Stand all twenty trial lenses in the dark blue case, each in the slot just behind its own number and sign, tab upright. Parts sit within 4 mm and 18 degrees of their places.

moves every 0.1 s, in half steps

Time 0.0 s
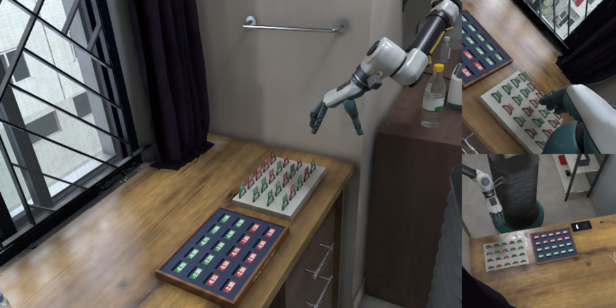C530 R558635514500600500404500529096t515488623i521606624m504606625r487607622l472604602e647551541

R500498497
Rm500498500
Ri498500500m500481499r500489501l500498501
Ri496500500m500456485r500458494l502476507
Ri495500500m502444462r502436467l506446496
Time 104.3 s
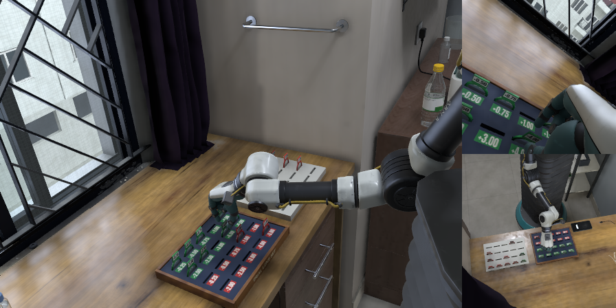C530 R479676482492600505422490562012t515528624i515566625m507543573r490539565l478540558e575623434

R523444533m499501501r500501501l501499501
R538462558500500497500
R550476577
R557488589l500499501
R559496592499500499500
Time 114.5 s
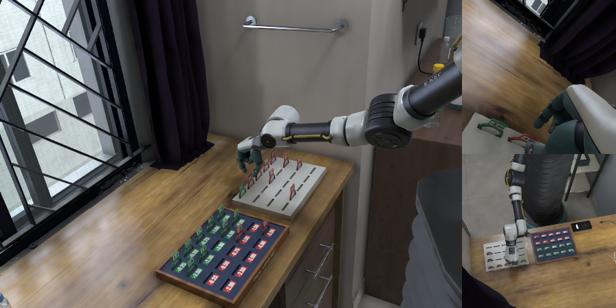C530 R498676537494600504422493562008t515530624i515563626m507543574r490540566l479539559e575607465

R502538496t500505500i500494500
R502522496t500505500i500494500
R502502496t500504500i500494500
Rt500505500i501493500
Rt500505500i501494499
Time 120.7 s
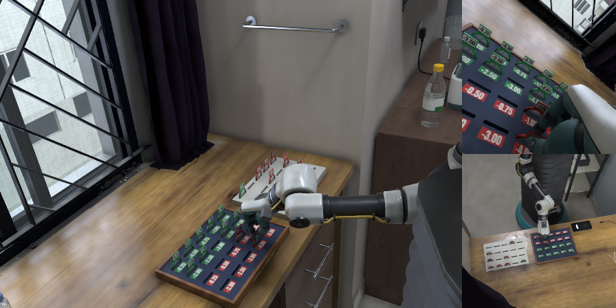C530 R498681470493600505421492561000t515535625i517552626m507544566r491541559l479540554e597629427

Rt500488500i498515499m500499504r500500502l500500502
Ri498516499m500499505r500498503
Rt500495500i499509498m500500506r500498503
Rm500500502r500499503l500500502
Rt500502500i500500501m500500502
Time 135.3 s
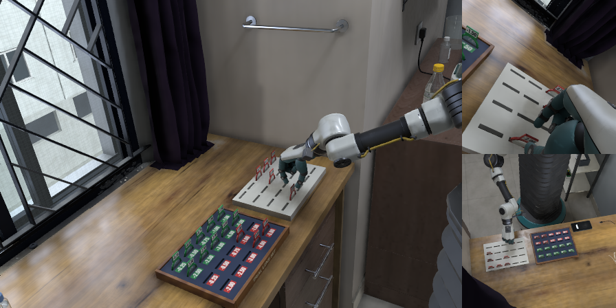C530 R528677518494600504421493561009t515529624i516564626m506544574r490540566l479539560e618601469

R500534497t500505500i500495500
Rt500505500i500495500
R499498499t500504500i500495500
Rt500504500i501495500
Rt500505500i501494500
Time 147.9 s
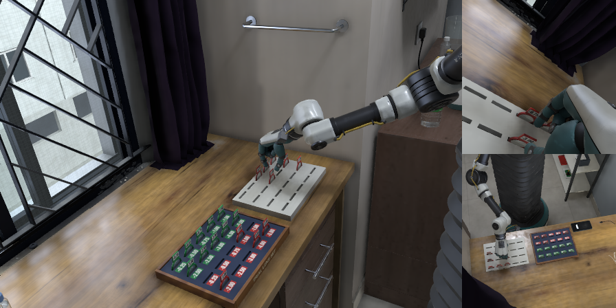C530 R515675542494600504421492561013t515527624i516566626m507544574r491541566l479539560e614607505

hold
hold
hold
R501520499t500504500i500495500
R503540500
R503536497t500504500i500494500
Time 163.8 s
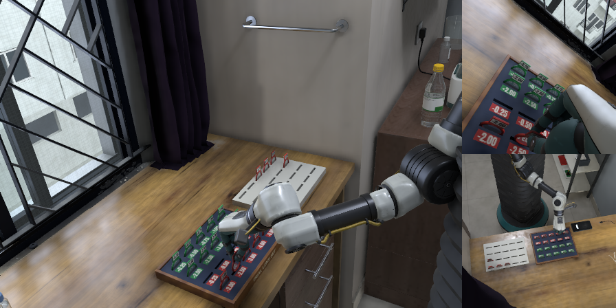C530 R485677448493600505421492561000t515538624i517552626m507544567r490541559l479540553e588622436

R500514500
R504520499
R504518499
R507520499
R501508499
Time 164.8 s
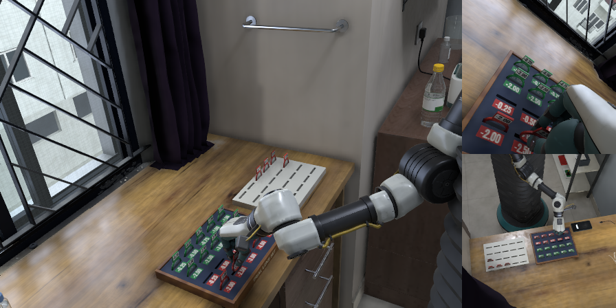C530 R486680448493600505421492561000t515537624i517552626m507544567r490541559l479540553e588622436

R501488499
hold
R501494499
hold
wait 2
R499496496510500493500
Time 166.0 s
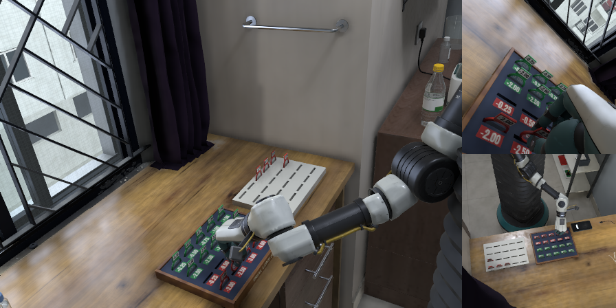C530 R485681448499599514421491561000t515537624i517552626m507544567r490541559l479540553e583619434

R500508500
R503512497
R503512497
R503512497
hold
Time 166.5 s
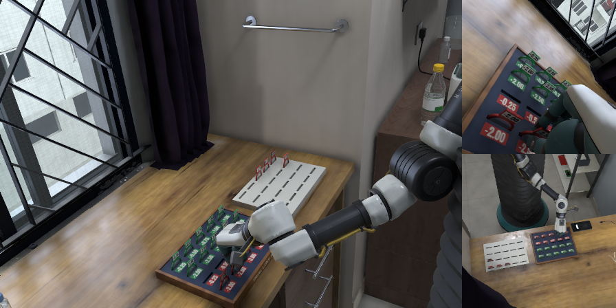C530 R485684448499599514421491561000t515537624i517552626m507544567r490541559l479540553e582618434

hold
hold
Rt502505499i501495499r500501500
Rt500502500i500498500r500501500
Rt500499500i500501500r500499500
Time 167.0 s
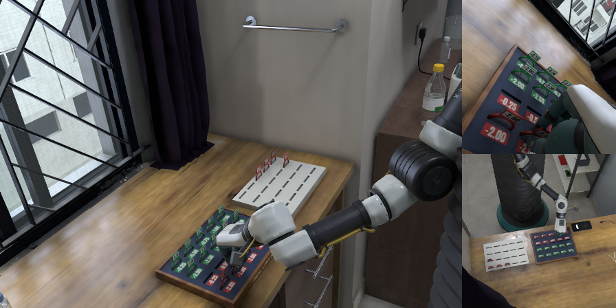C530 R485684448499599514421491561000t515536625i516552626m507544567r490542559l479540553e582618434

Rt500497500i500503500r500499500
Rt500495500i499505500
Rt500488499i498514499m500500503r500500502l500500502
Rt500493500i498512500m500500502r500500504l500500503
Ri499508500m500500502l500499503
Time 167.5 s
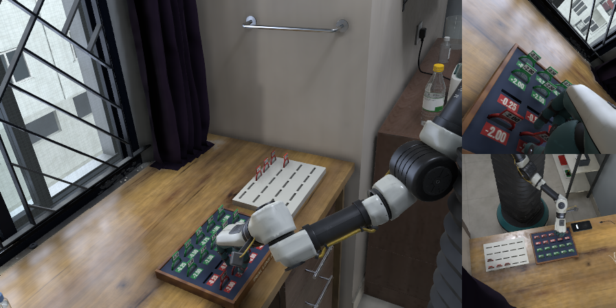C530 R485684448499599514421491561013t515527624i515565625m507544569r491540562l479540555e582618434

Rt500501500m499500502r500500504l500500503
Rt500501500l500500502
R501490499m500500502l500500502
R501458499m500500502r499500502
R504426504m500500502
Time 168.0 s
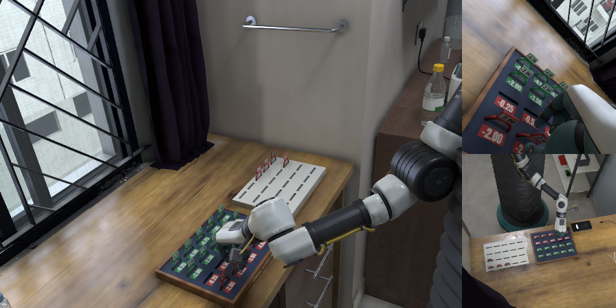C530 R485680448499599514421491561012t515528625i515566626m506544571r490540565l478540558e583619434

R512422524m500500502l501500501
R522444550m500500502
R533468579500500500500m500500502
R538480599499500501500
R543490607499500501500l500499500
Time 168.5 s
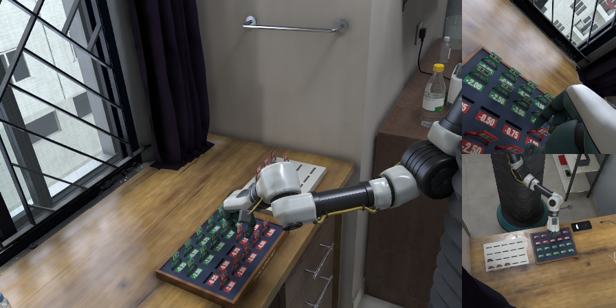C530 R491670464498599513421491561012t515528625i515566626m506543574r490540566l479540559e591624442

R542494609497500503500
R542496606
R542496606499500501500
R542496606499500501500
R542498606
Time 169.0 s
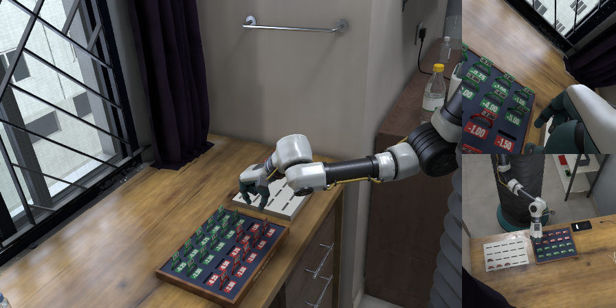C530 R501670491497599511421491561012t515528625i515566626m506543574r490540566l479539559e601626465

R542498606496500501500
R542496606
R542496609
R543496607499500501500
R542498606
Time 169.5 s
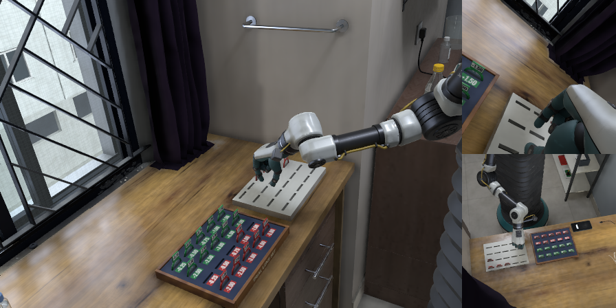C530 R511670517496600508421492561012t515528625i515566626m506543574r490540566l479539559e612618491

R542496606497500503500
R541498607
R541496607
R542498606499502501500
R541498605
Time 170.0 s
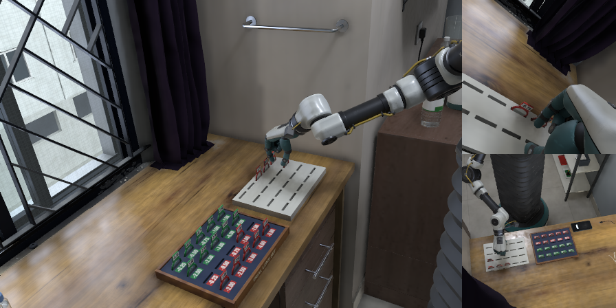C530 R521670544495600506421492561012t515528625i515566626m506543574r490540566l479539559e619602511

R542502606497500503500
R539506603
R531516580499500501500
R521522552
R509518522
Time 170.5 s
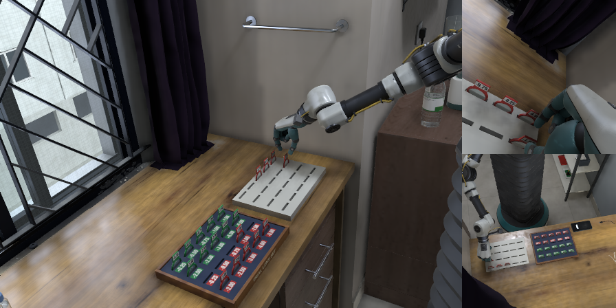C530 R528674564493600505421492561012t515528625i515566626m506543574r490540566l479539559e619595516

hold
hold
R502496496
hold
R501508499t500506500i501494500
R500530497
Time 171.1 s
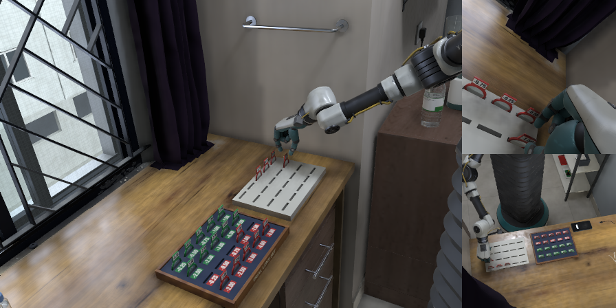C530 R528675564493600505421492561011t515529625i515565626m506543574r490540566l479539559e618596515

R499538496i501494500
R500524494t500505500i500494500
R500504497500500500500t500505500i500494500
Rt500505500i500494500
Rt500505500i501494500
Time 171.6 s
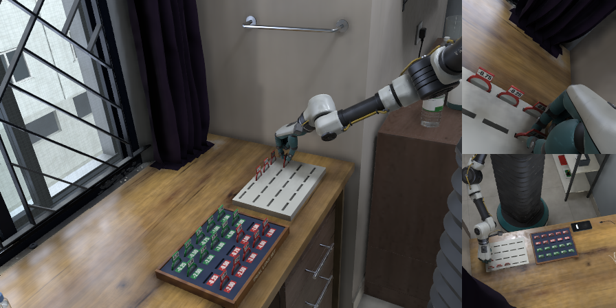C530 R528681564494600504421492561000t515537625i516555626m506543574r490540566l479539559e616601511

Rt500505500i501495499
Rt500502499
Rt501507497i501494498m500500499r500500498l500501499
Rm500500497r500500497l501500497
hold
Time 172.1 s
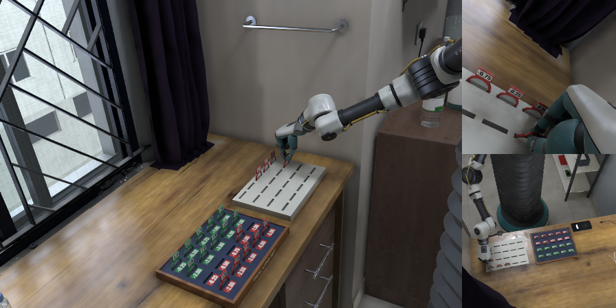C530 R528681564493600505421492561000t515537625i517551625m506543573r490540565l478539558e616601511

R500488497m500500497r500500497l501500497
R500476494m500500497r500500497
R500456497
R502436496i500497499m500500497r500501498l500501498
R496428484
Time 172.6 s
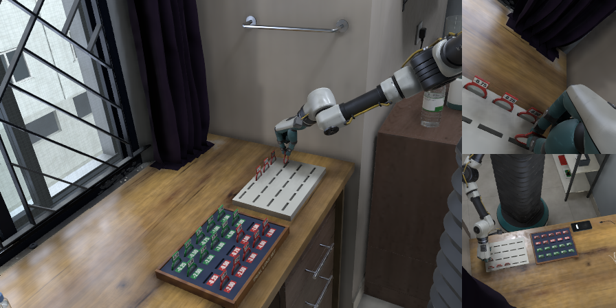C530 R528674564493600505421492561000t515537625i517550625m506544569r490540561l479540555e619595516

R487434463
R476452437m500501499r500501498
R463468411
R457482393
R453492385
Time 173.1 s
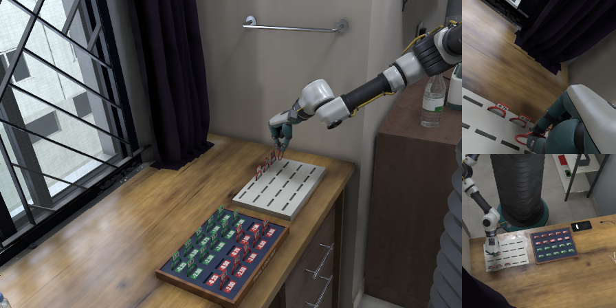C530 R522664548493600505421492561000t515537625i517551625m506544567r490542559l479540554e620591519

R453496385
R453498385
R454498387
R453496385
R451496387
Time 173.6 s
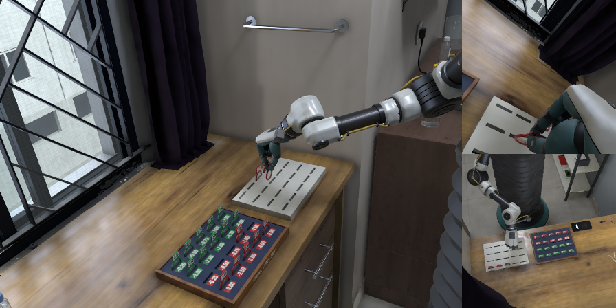C530 R510664521493600505421492561000t515537625i517551625m506544567r490542559l479540553e614611501

R451498387
R454502387
R455504388
R459516398
R467534418
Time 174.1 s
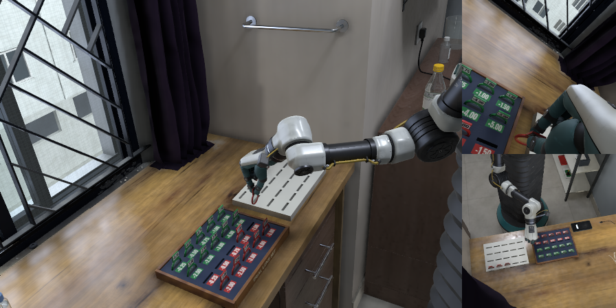C530 R499665494494600505421492561000t515537625i517551625m506544567r490542559l479540553e602624474

R479546448
R490548471
R498536489
hold
hold
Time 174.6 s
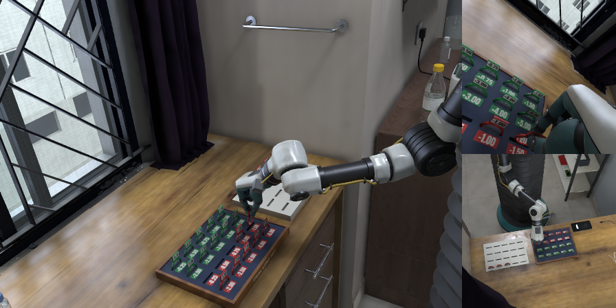C530 R496675487494600505421492561000t515537625i517551625m506544567r490542559l479540553e599625465

hold
hold
R500500500
R499504501
R497508503
R497510503
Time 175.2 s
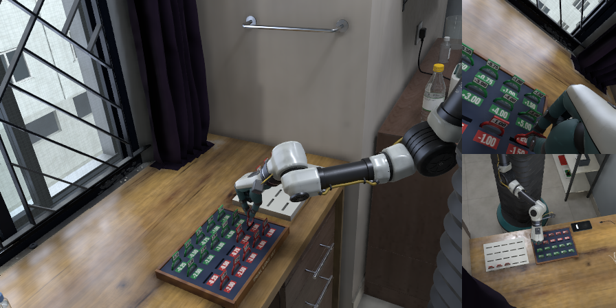C530 R496676487494600505421492561000t515537625i517551625m506544567r490542559l479540553e599625465

R499514501499500499500
R500516500
R501518499499500499500
R500514497499500499500
R500508497
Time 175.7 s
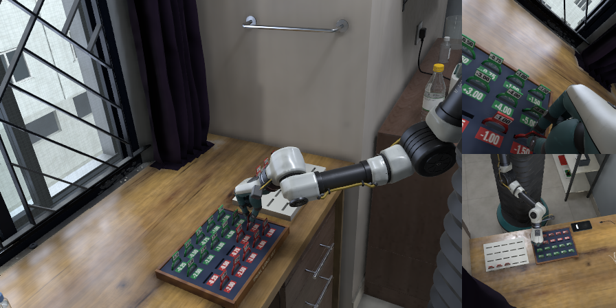C530 R495681488495600503421494561000t515537625i517551625m506544567r490542559l479540553e597625464

hold
hold
hold
Rt501504499i500499500
Rt499500500i500501500
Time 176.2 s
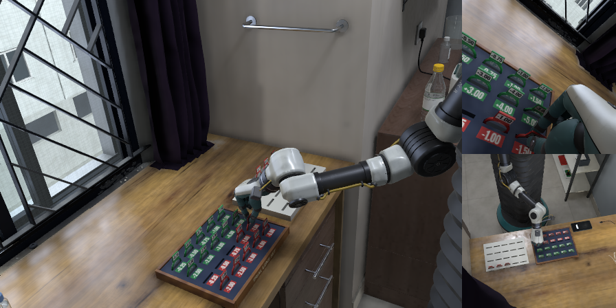C530 R495681488495600503421494561000t515537625i516552626m506544567r490542559l479540553e597625464

Rt500498500i500502500
Rt500495500i500503500
Rt500489500i498512500m500500502r500500502l500500502
Rt500489500i498514500m500499505r500498503l500499504
Rt500495500i499510500m500500502r500498503
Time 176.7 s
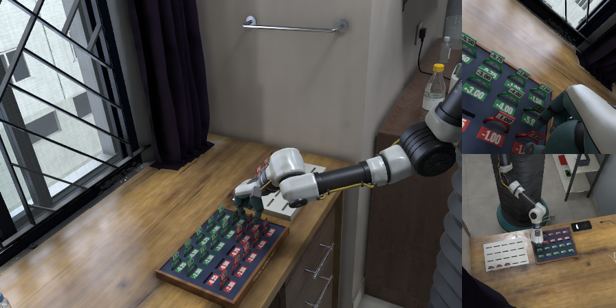C530 R495681488495600503421494561012t515527625i515564626m506544570r490540561l478540556e597625464

Rm500500502r500498503l501499504
Rm500500502r500500502l501500502
Rm500500502r500500502
R501482499m500500502r500500502l500500501
R501458501m500500502r500500502
R505442514
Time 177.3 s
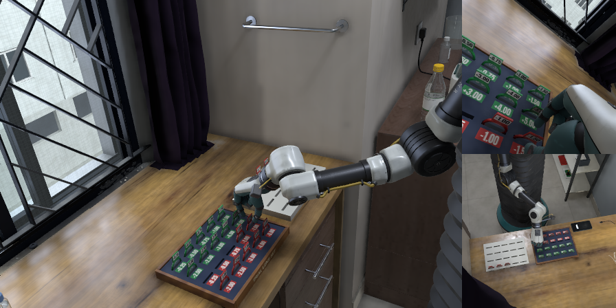C530 R495678488495600503421494561013t515527625i515566626m507544573r490539565l479539559e597625465

R513444537r500501501
R521458566m500500501
R527474587
R528486600
R531494603
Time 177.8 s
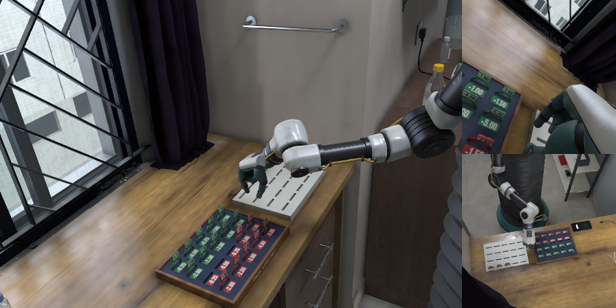C530 R500670504495600503421494561013t515527625i515566626m507544574r490540566l479539559e602621481

R531496603501500501500
R531496603
R531498603
R529498601
R531498603
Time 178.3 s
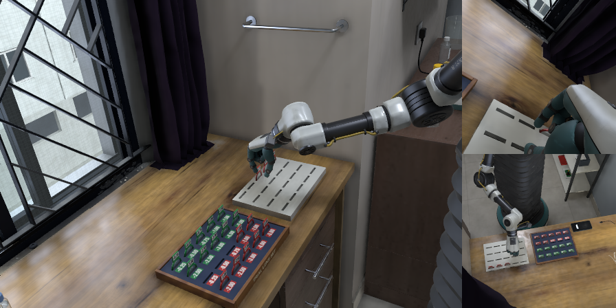C530 R507670529494600503421493561013t515527625i515566626m507544574r490540566l479539559e608611499

R529498604
R531496603
R531498603
R531498603
R531504603501500501500
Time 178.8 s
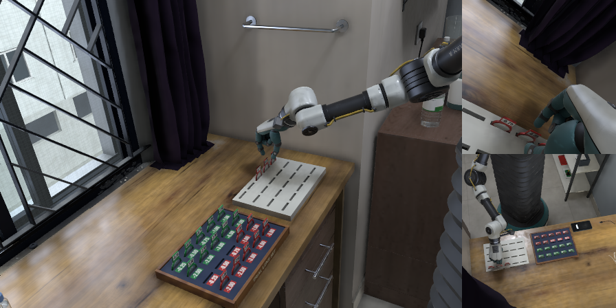C530 R514670555494600503421494561013t515527625i515566626m507544574r490540566l479539559e609601510

R527510590
R519520564
R512520536
R505512511
hold
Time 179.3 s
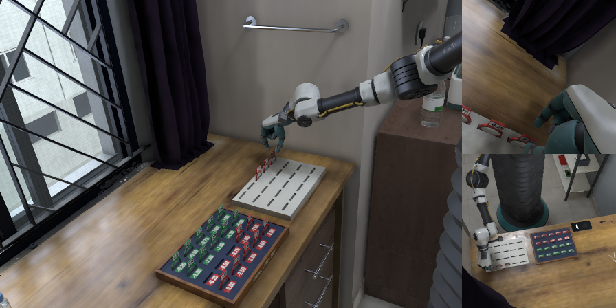C530 R518675570494600504421493561013t515527625i515566626m507544574r490540566l479539559e603600510

hold
hold
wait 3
R500494494
hold
hold
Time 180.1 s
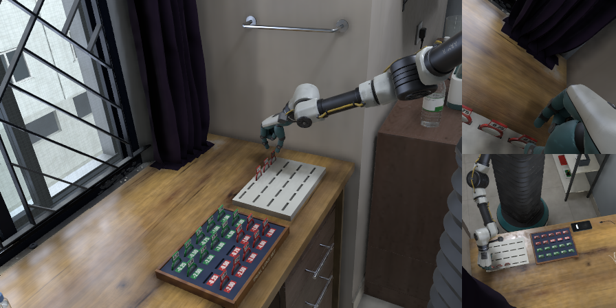C530 R518675570494600504421493561013t515527625i515566626m507544574r490540566l479539559e603600509

hold
R503520497503502500500t500506500i500494500
R503540497
R503538494t500506500i500493500
Rt500506500i501493500
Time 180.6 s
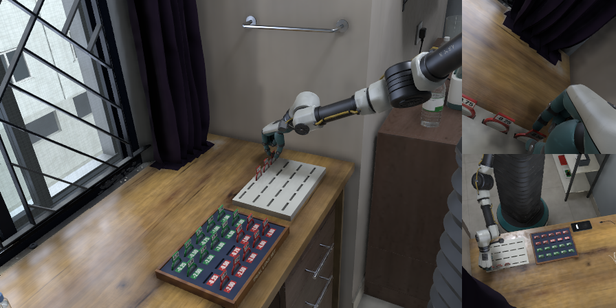C530 R518681570494600505422492562003t515533625i516560626m507544574r490540566l479539559e598603505

Rt500505500i501493500
Rt500505500i501493500
Rt500506499i501494499
Rt500506500
Rt500504499i500495499
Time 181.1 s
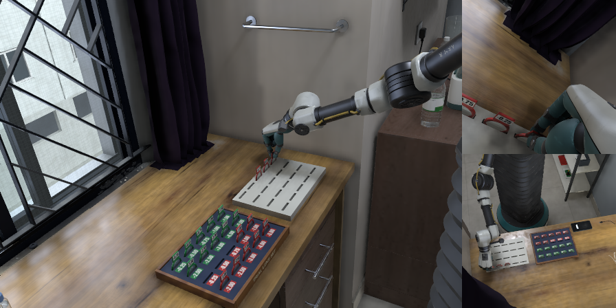C530 R518681570494600505422492562000t515538625i517552626m507544574r490540566l479539559e598603505

R502496496t501507497i501493498m500500497r500500497l500500498
Rt501507497l501500497
R502494496t501508497i502491497m500500497r500500497
R502482496m500500497r500500497l501501497
R502466496
